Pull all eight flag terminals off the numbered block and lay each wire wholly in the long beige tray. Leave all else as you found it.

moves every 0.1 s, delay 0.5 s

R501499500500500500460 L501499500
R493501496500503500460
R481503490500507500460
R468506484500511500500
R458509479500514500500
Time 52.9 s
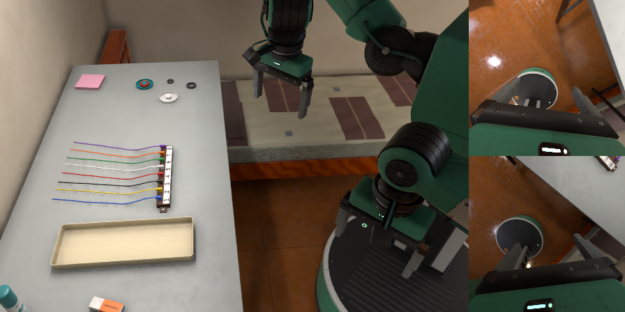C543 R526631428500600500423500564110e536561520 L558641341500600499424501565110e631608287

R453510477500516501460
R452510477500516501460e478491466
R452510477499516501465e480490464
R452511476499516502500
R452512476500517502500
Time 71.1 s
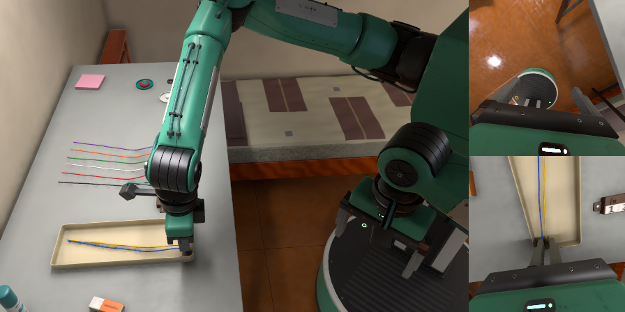C543 R477671363500600500492500600012e496579447 L558641341500600499424501565110e631607287

R482484544e504491534
R481490548
R479495549
R479499549
R479502550
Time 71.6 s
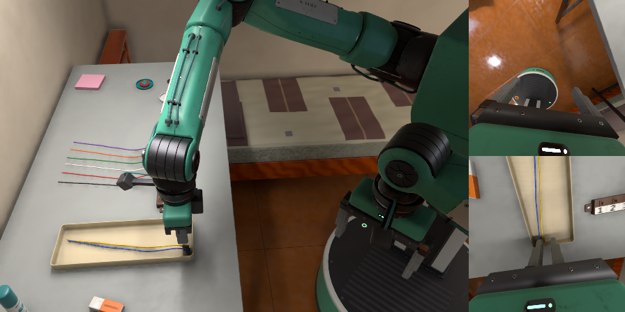C543 R474664368500600500491500600017e497576455 L558641341500600499424501565110e631607287

R483506543
R487511533
R492515521
R497517509
R501515502
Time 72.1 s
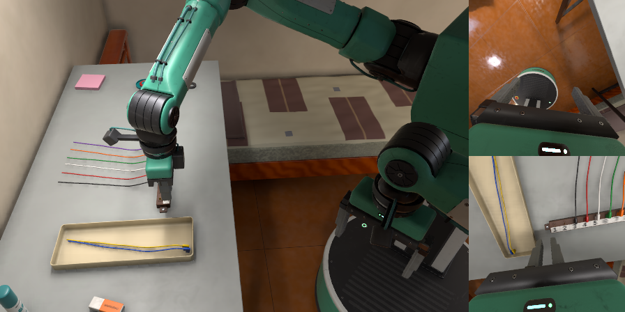C543 R463661394500600499491501600017e500579477 L558641341500600499424501565110e631607287

R501510500
R501505500
hold
hold
R502498500500500500484
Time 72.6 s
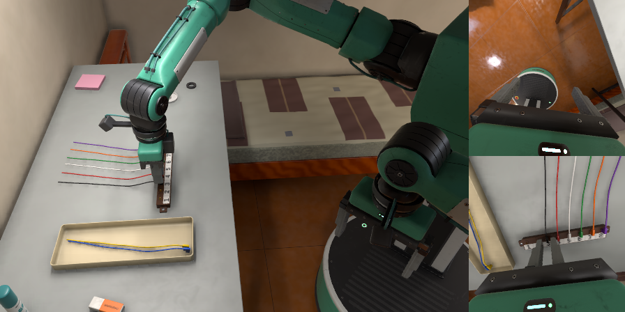C543 R458669406500600500491500600017e500583483 L558641341500600499424501565110e631607287

hold
hold
hold
hold
hold
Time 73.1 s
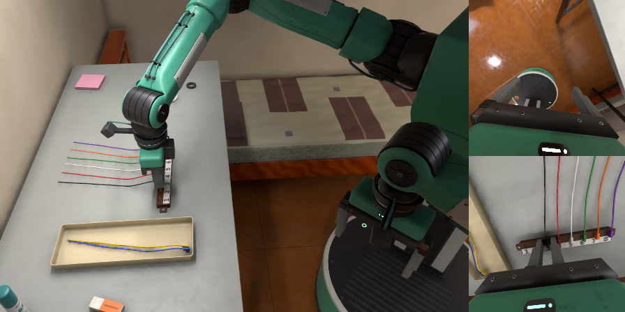C543 R458671406500600500492500600013e500584483 L558641341500600499424501565110e631607287

R501492500
R501485500
R501476500
R502468500
R502467500
R501472500e502496501
R500463500
R500453500500500501500
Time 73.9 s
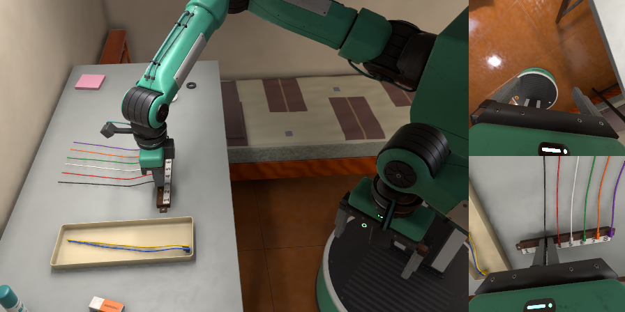C543 R458670406501600500491500600005e500583484 L557642341501600499424501565110e631607287

R497447499500500503500
R491451499500500503500
R478455498500500503500
R465460497500500503500
R456465496500500503500
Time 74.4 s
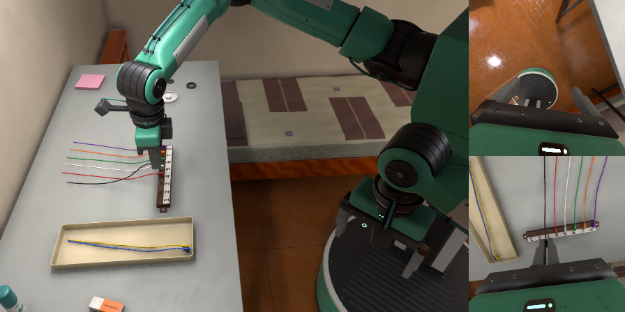C543 R457651406500600500491500600005e503579487 L557642341501600499424501565110e631607287

R453469496500500503500
R456471497500500503500
R462472497
R475474497500500502500
R488476496
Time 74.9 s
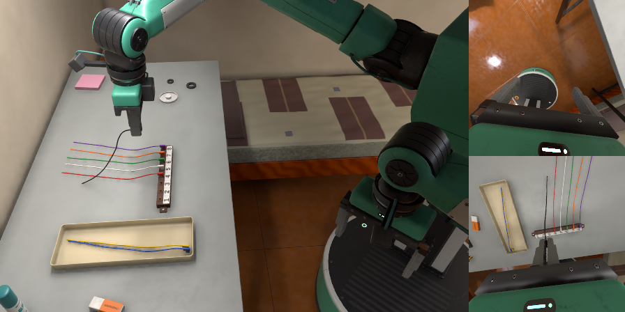C543 R446628405495600499491500600005e504570479 L558641341500600499424501565110e631607287

R497480494
R501483490
R503488484
R504491480
R504494475
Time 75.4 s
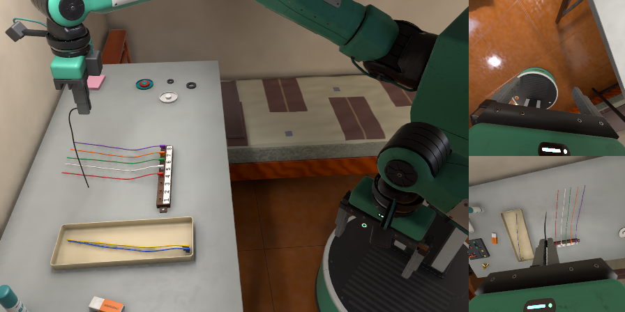C543 R427614403493600499491500600005e502566463 L558641341500600499424501565110e631607287

R505496471500500501500
R505498466
R505498463
R505499461
R505500463
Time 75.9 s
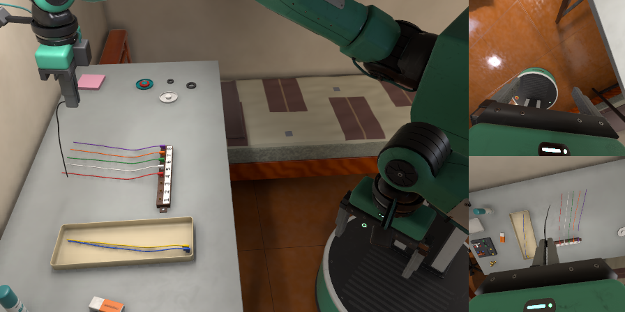C543 R426608395493600499491500600005e502564453 L558641341500600499424501565110e631607287

R505502467
R505505473
R505509481e498515480
R507514486e495515491
R516518493e493506509
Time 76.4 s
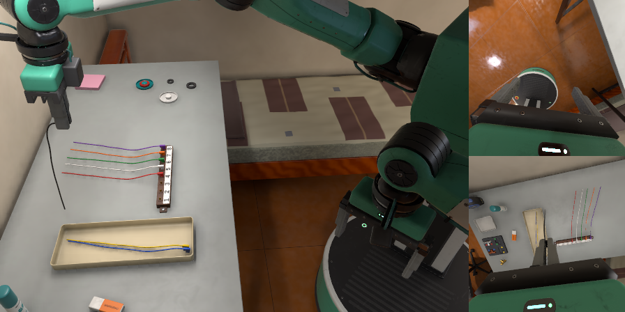C543 R428608376492600499491500600005e503565435 L558641341500600499424501565110e631607287

R528520498500500499500
R541522502500500498500
R549524503500500497500
R552526503500500497500
R552528503500500496500
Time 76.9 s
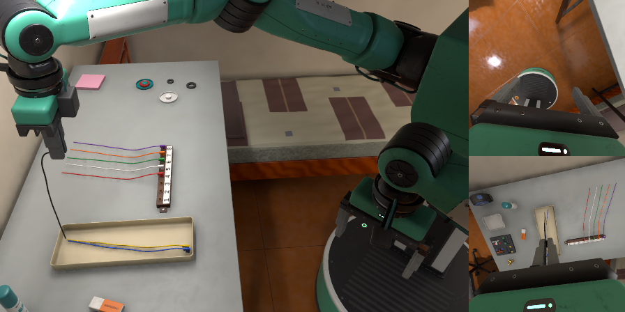C543 R430613365492600500491500600005e502570430 L558641341500600499424501565110e631607287

R550532502500500496500
R546536501500500497500
R540542500500500498500
R535546499500500498500
R526550499500500498500e493517496
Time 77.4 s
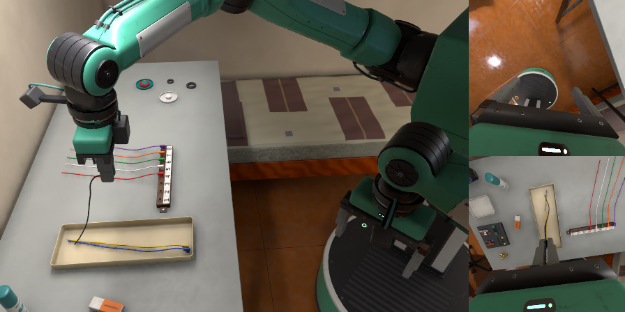C543 R453626365495600500491500600005e501567448 L558641341500600499424501565110e631607287

R518550499e492520493
R510547499
R504542500
R502530500
R501519500
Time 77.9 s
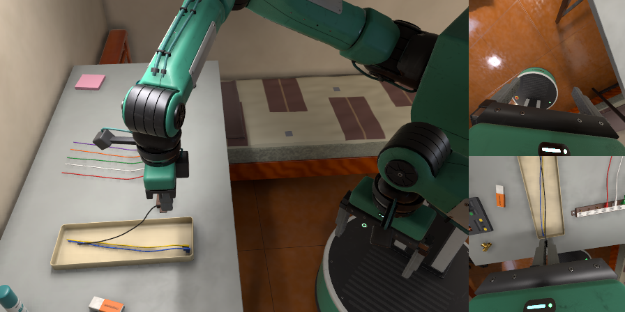C543 R473648365499600500491500600005e499572452 L558641341500600499424501565110e631607287

R501507500
R501501501
hold
hold
R501499500500500500510
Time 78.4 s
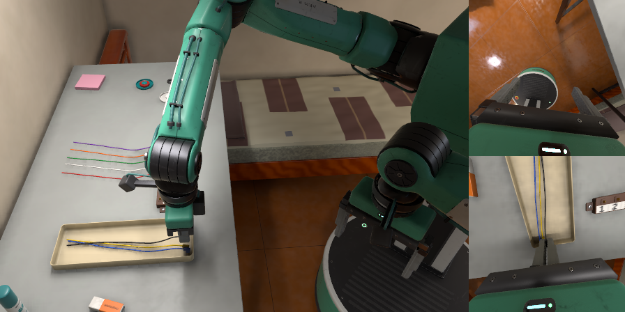C543 R477669365500600500491500600005e496579449 L558641341500600499424501565110e631607287

R501499500500500500507
hold
hold
R502497500
R502492500
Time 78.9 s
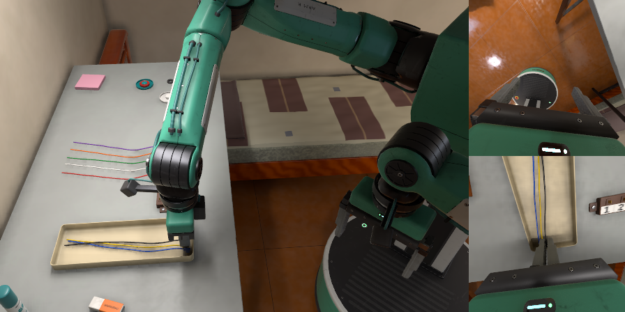C543 R477671365500600500491500600005e496579449 L558641341500600499424501565110e631607287

R500486503500500500505
R494480516e503491513
R488478531e505487524
R484481543e504493536
R481487550e503503543
